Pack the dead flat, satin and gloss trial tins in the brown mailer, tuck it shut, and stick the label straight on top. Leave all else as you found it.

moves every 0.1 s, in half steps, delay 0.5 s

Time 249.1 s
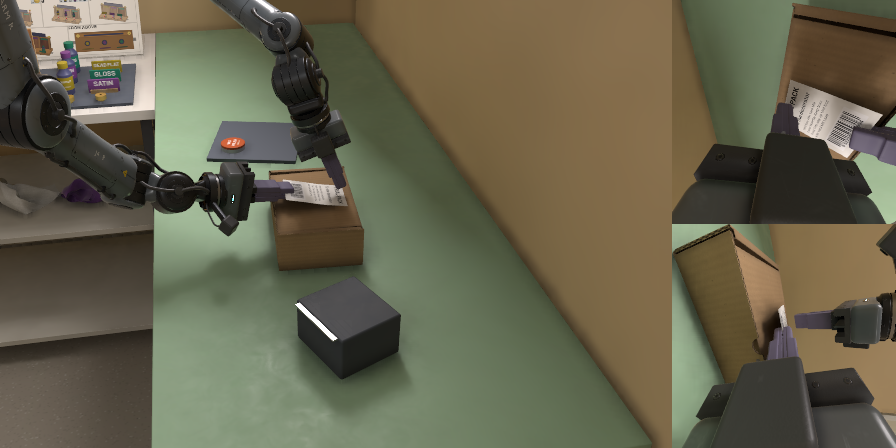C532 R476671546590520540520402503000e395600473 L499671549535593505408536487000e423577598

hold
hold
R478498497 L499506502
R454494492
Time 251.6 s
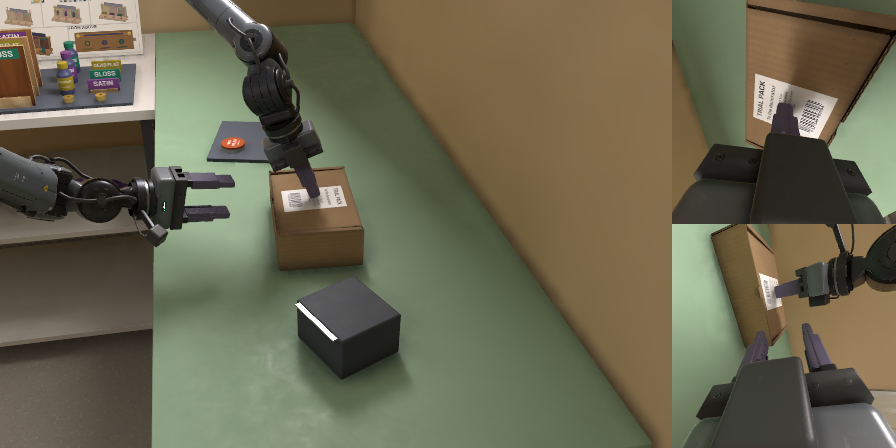C532 R452662524589520540520402503050e381598443 L486673546536593505408536487000e416581604

hold
hold
hold
L500494500
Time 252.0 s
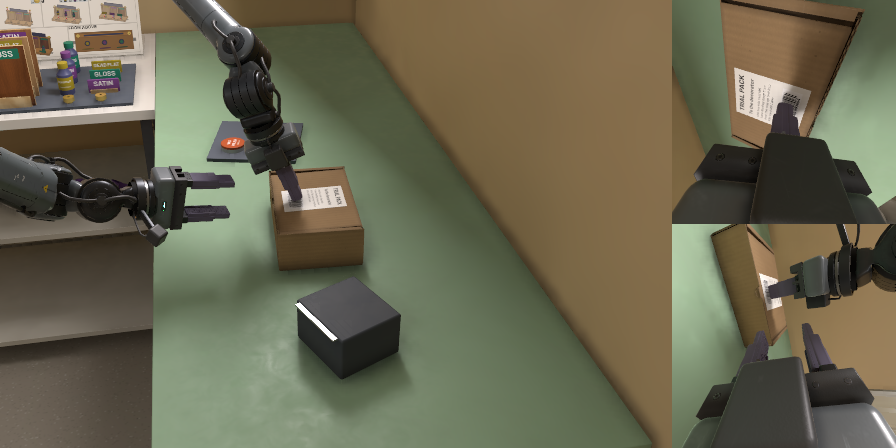C532 R452662524589520540520402503050e381598443 L479675546536593505408536487000e413583606

L502476501500500500540
L503444507500500500540
R500500500 L505420518500500500540
L512422542500500500540
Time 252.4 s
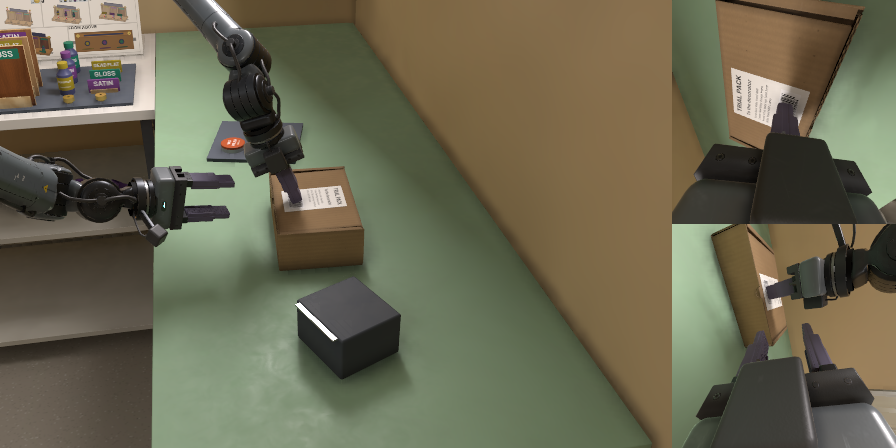C532 R452662524589520540520402503050e380598443 L479675546536593505408536487000e414582605

L517432566500500500540
L520436575502500501539
L519442570
L512466542
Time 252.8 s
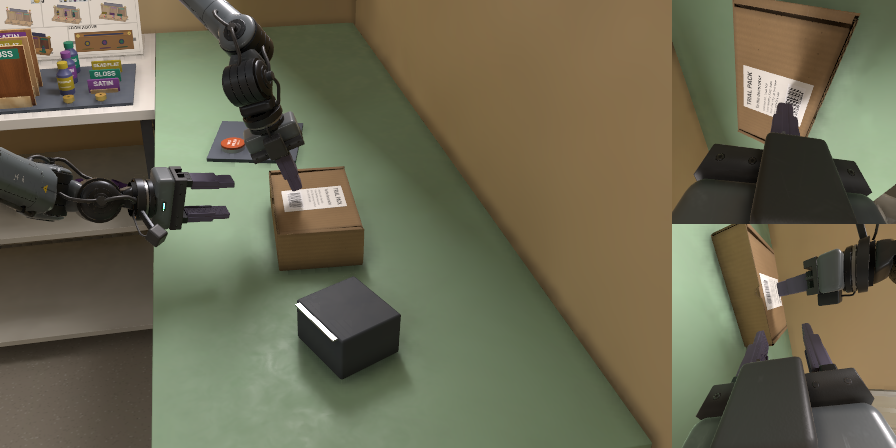C532 R452662524589520540520402503050e381598443 L480667546536593505408536487000e413582608

L504490515
hold
hold
hold
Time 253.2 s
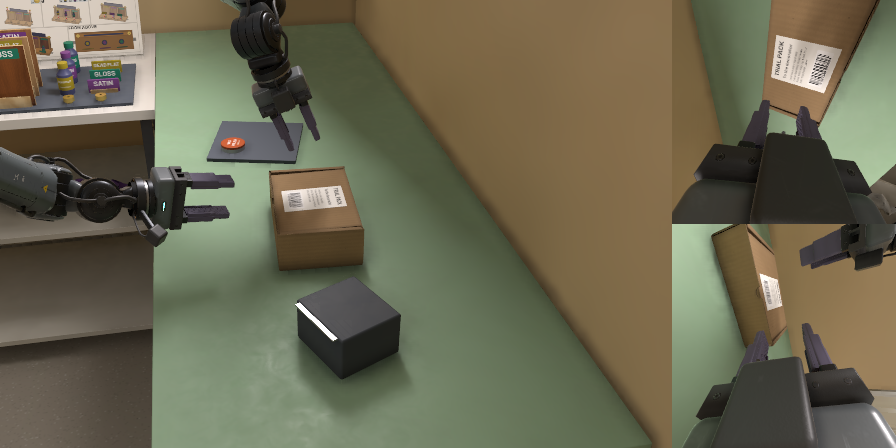C532 R452662524589520540520402503050e381598442 L483651560536593505408536487048e410580617

hold
hold
hold
hold
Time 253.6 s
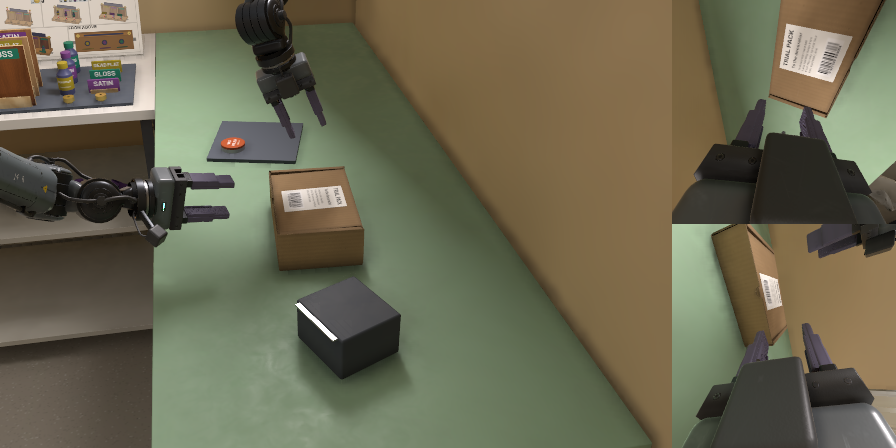C532 R452662524589520540520402503050e380598442 L484649564535593505408536487051e409578620

hold
hold
hold
hold
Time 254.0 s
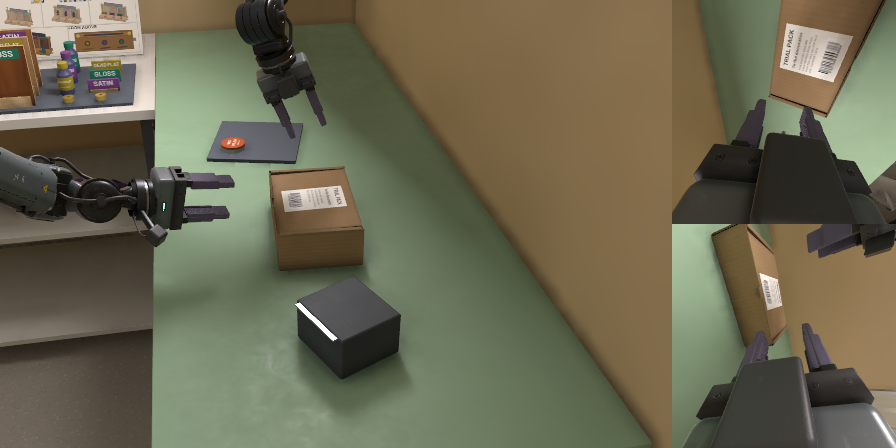C532 R452662524589520540520402503050e380598443 L484649564535593505408536487051e409578620

hold
hold
hold
hold
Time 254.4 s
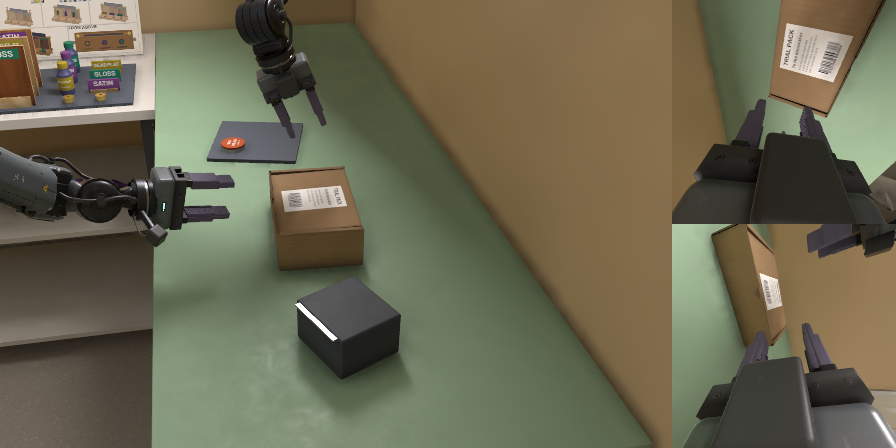C532 R452662524589520540520402503050e380598443 L484649564535593505408536487051e409578620

done
